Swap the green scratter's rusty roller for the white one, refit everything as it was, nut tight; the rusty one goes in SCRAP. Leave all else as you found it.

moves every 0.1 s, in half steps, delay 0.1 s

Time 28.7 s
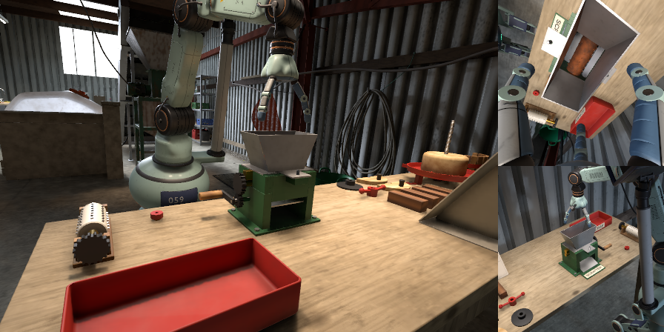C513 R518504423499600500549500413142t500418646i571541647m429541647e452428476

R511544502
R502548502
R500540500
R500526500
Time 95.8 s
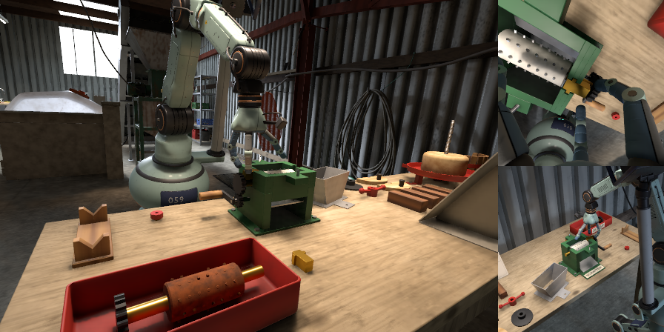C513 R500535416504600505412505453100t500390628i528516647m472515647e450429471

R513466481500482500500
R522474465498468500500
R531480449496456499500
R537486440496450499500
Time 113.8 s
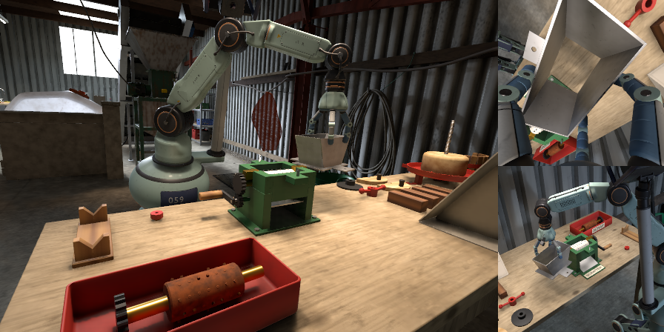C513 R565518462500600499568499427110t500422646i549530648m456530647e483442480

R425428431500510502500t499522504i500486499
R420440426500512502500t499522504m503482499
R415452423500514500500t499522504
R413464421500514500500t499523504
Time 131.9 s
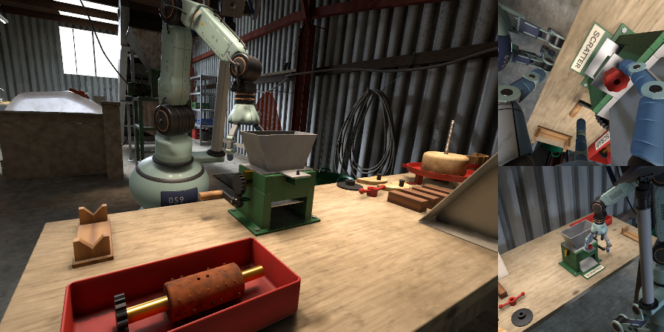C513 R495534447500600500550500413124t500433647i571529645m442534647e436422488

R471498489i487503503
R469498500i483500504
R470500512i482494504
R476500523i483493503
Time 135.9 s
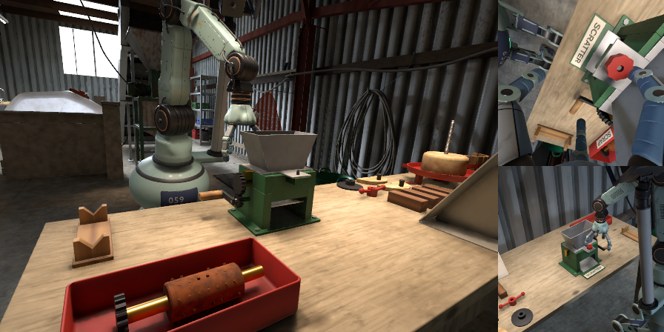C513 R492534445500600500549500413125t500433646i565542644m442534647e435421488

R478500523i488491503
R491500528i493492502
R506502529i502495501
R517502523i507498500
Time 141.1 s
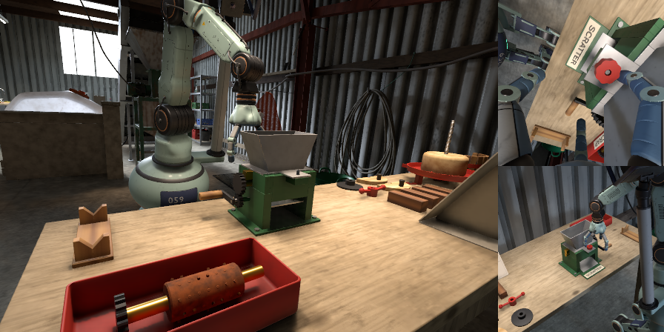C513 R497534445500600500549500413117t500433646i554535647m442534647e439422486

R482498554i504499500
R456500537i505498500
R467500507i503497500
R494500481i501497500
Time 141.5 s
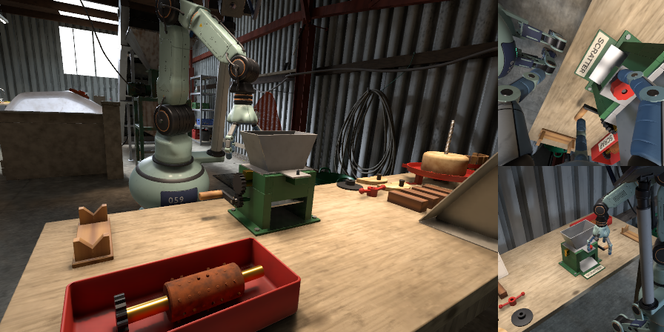C513 R492534454500600500549500413119t500433647i558536647m442534647e433421490

R511500473i499497500
R515500475
R509500472i498503500
R502500467i498508500
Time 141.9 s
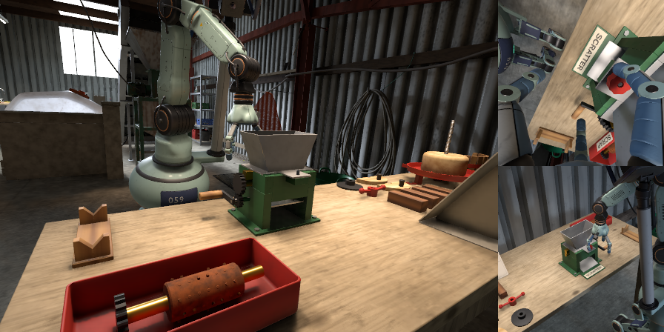C513 R494534450500600500550500414117t500433647i562522646m442534647e435421489

R496500468i496513501
R496500470i492519502
R511500473i488522502
R529498480i484525502
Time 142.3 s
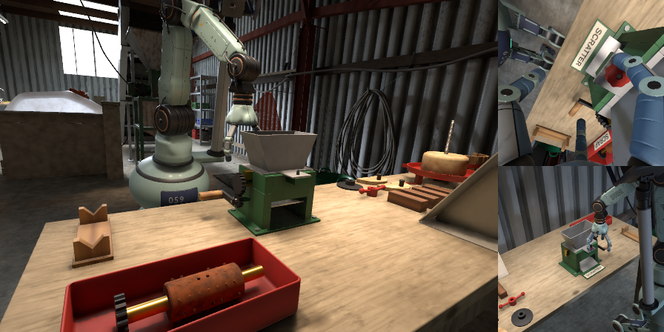C513 R494534447500600501553501415122t500433647i571515644m442534647e437422487

R528500509i483527502
R514502542i485524501
R482500554i495505500
R458498537i502495501
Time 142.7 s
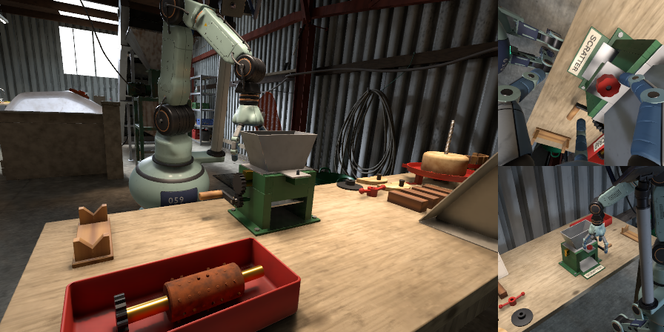C513 R497534451500600500550500413119t500433647i555542646m442534647e437422487

R469498506i501493501
R491500484i496491502
R502502481i495493501
Ri492495502
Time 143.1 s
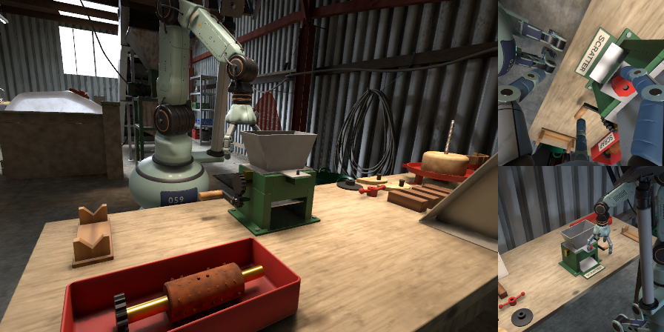C513 R493534452500600500550500413121t500433646i564534646m442534647e433421490

hold
Ri491498502
R499500496i490498502
R506500489i489499502
R510502480
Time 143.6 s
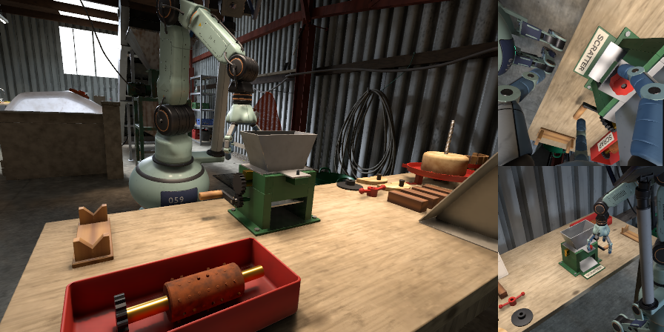C513 R493534452500600500550500413120t500433646i563530646m442534647e433421490

R507502474i489501501
R500502469i489506501
R494502469i487510502
R492500471i483514502
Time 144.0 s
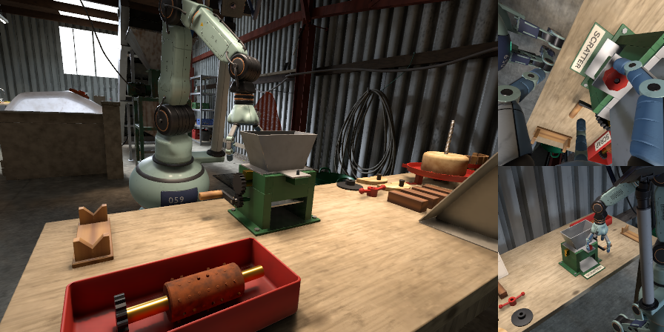C513 R494534448500600500551500414121t500433647i568519645m442534647e436421488

R507500474i478515503
R522500475i474515504
R517500482i472514503
Ri489505501
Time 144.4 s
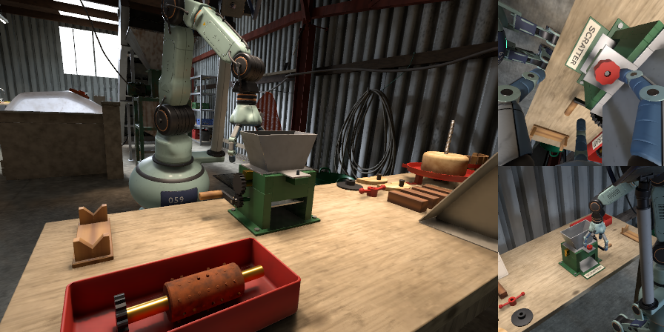C513 R497534443500600500550500414116t500433646i553535647m442534647e439422486

Ri505498500
Ri511496500
R502500500t500505500i501491499m504497500
R513500506495500497500t500513500i494492499m510494500
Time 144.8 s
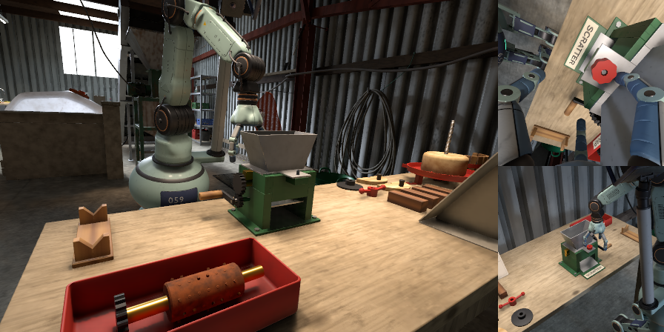C513 R497534443500600500549500413116t500433647i554534647m442534647e439422485

R525500513491500496500t500513500i492494499
R534500520486500493500t500509500i490494500m510494500
R541500520486500491500t500504500i489494500m510494500
R536500519488500492500t500503500i489494500m510494500
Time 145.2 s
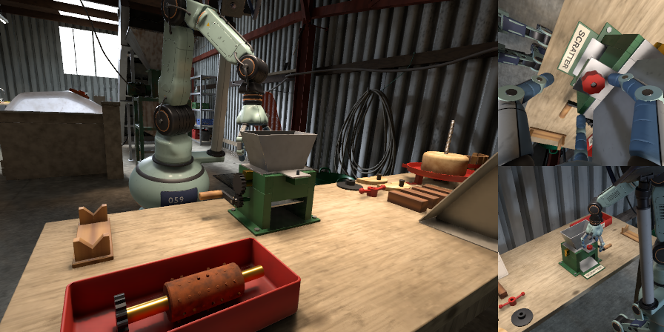C513 R503534446504600492549491413090t500447647i544526647m453527647e439422486

R527500515491500494500t500505500i490494500m510494500
R514500507495498497500t500507500i490494500m510494500
R504500501498496498500t500511500i490494500m511494500
R500500500500490500500t500512500i490494500m511494500
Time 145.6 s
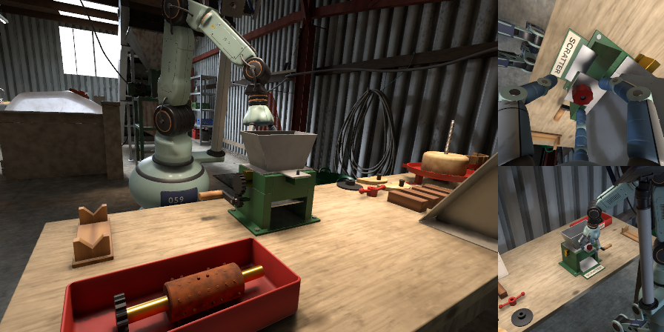C513 R508534449507599487549485414067t500453647i532519647m465520647e439422486

R500500500500482500500t500512500i490494500m511494500
R500500500500476500500t500512500i490494500m511494500
R500500500500472500500t500512500i490494500m511493500
R500500498500472500500t500512500i490494500m511493500
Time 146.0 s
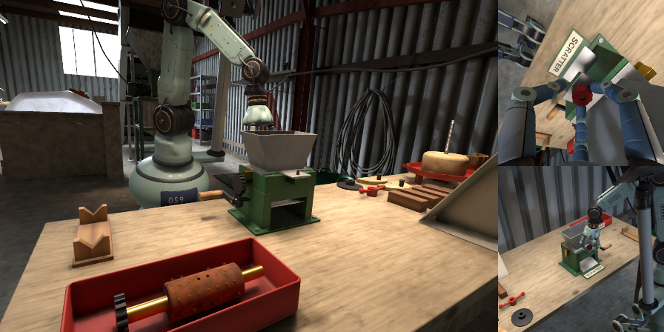C513 R508534449509599488561485423038t500468647i520512647m478513647e439422486

R498500498500476500500t500512500i500500499m502499500
R498500500500486500500t500512500m500501499
Rt500505497i487492494m513494494
Rt500516490i470481482m530484481
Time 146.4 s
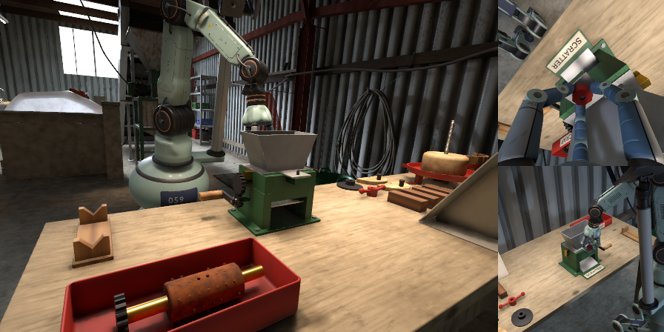C513 R508534449511599489572484432029t500480648i520513647m479511648e438422487

Rt500527481i458475467m542477466
Rt500530480i456476462m544477461
Rm544479462
Ri457478463
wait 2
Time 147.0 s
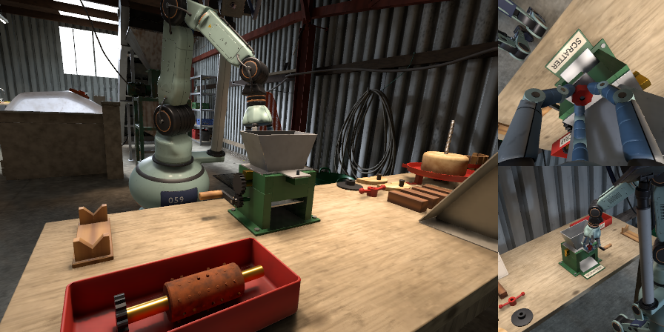C513 R508534448511599489572484432024t500481645i518509647m481508647e438422487

R500500500500512500500
R500500500500526500500
R500498500500532500500
R500498502500532500500t500528482i455481463
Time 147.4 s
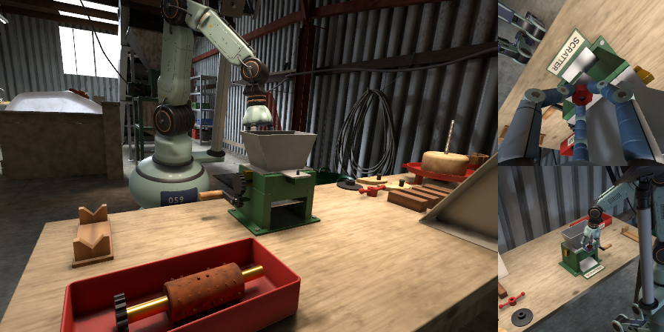C513 R508534448510599488563484424024t500481644i519507647m482510647e438422487

R500500502500532500500
R500500502500532500500i454484463m542474462
R502500500500532500500
R502500500500532500500t500526484i452487463m540470461
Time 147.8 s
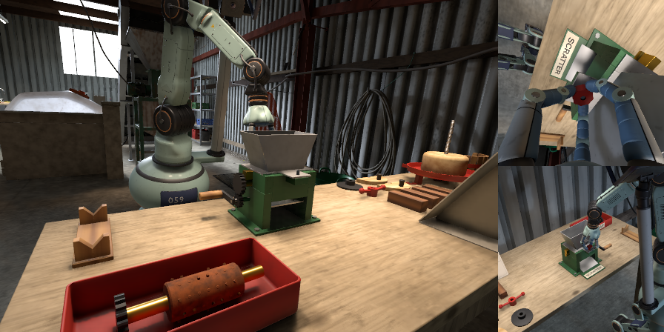C513 R508534449507599486543484411024t500483644i521504646m485514647e439422486

R502498500500532500500
R502500500500530500500i450489463m538468461
R502500500500524502500
R502500500500516502500i450491462m537468461
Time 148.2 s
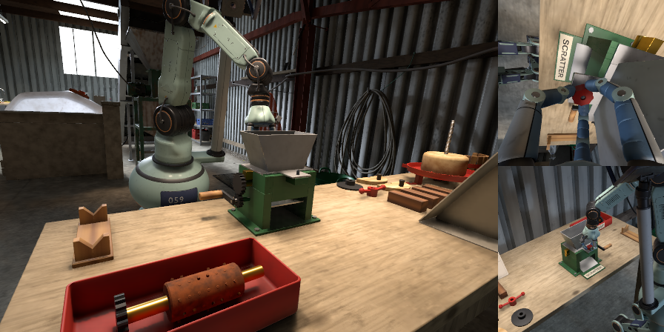C513 R508534449504599485522484404024t500482644i521504646m485514647e440422486

R500500500500512500500
R500500500500512500500t501526484i449492462m537467461
R500500500500512500500
R500500500500512500500t501525485i449493462m537466461
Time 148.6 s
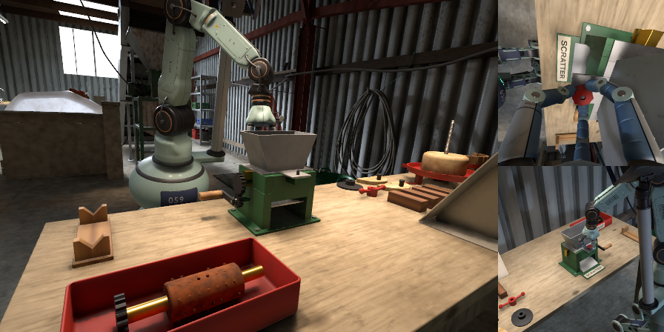C513 R508534449502599485514484402024t500482644i520504646m484514647e441423485

R500500500500500500500
Rt501525485i448494462m537466461
hold
Rt501525485i449494462m537466460
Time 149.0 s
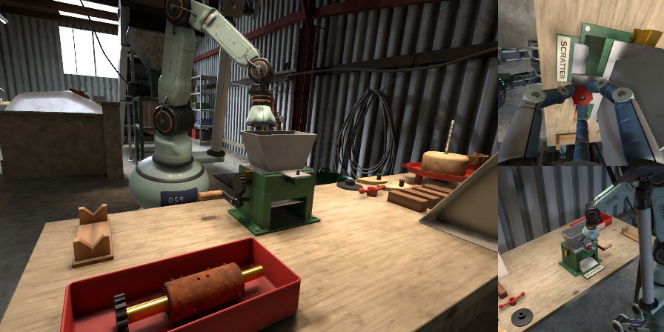C513 R508534449503599484514484402024t500482644i519506646m483513647e441423485

hold
Rt501524486i456482463m538470462
R498500500500502500500t500511495i479490489m520485488
R498500500500500500500t500499500i502498500m501501500
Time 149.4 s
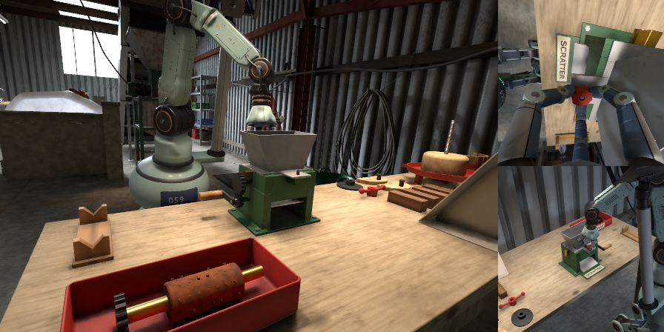C513 R509534448502599485515484402024t500482644i514515647m482511647e442423485

R498500500500498500500t500498500i503500500m499502500
R498500500500498500500t500496500i504502500m497502500
R498502500500498500500t500486501i513505499m487507499
R500500500500496500500t500472501i526511498m476512498
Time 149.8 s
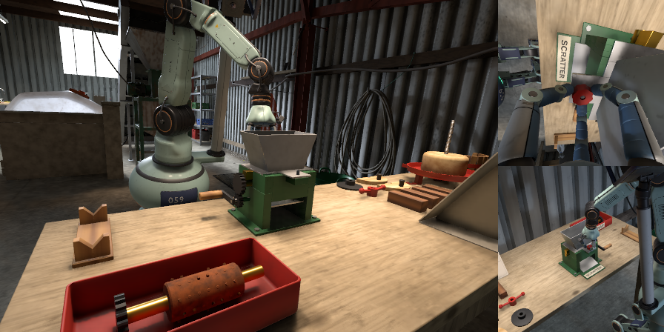C513 R508534449502599485517484403032t500478644i519516647m480513648e441423485

R500496500500490500500t500464502i531514499m471516499
R500490500500482500500t500462501i535518499m468517499
R502488498500476500500t500465500i542524495m468518499
R503486495500474500500t500477499i540525491m478513499
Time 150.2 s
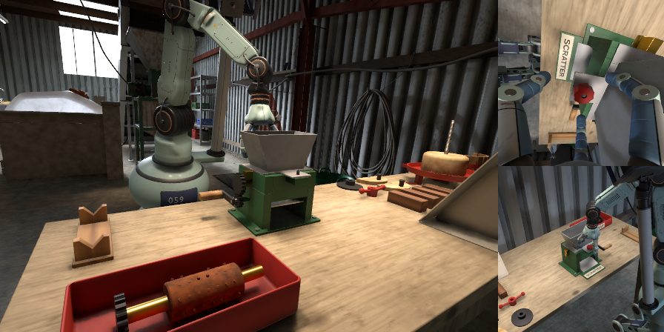C513 R508533449504599485527484405106t500435647i550526648m446531647e440422486

R503484495500474500500t500488499i533523487m488507499
R505484495500474500500i523522487
R502478498500482500500i514519488
R497470507500492498500t500501500i505513493
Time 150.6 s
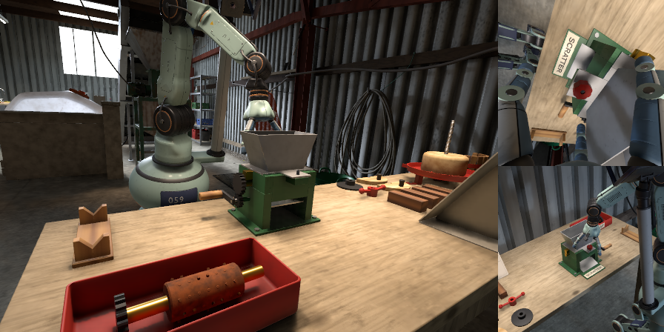C513 R508530449506599486546485412142t500417646i585544641m429541646e438422487

R491458516500498498500t500501500i498507498
R486450521i496505500
R485458519i493500502
R485472515502500500500i491493505
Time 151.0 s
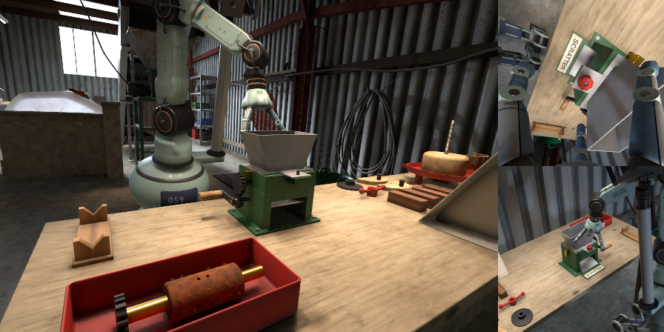C513 R506521452507599486548484414142t500418646i581551641m429541646e431421490

R475472517502494502500i491491505
R460462522503490504500
R451444520505480505500i497496502
R449426512508468509500
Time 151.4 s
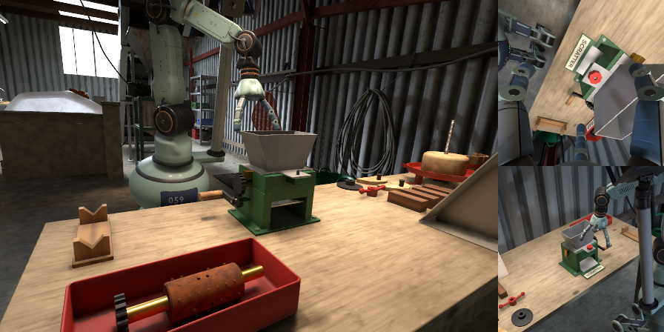C513 R499514457507599488553486416142t500418646i572542646m429541646e422420495

R465418499511460512500
R485422485513458512500
R509440474512466510500
R526460466507476507500
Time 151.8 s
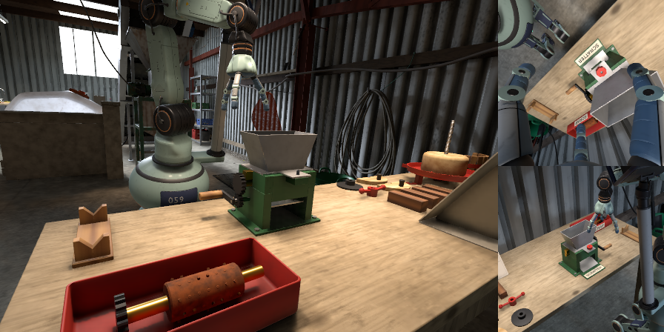C513 R493497456502600497575497434142t500418646i571541647m429541646e416420499

R531478469503486504500
R523492481
R513498491
R505500497500500500500
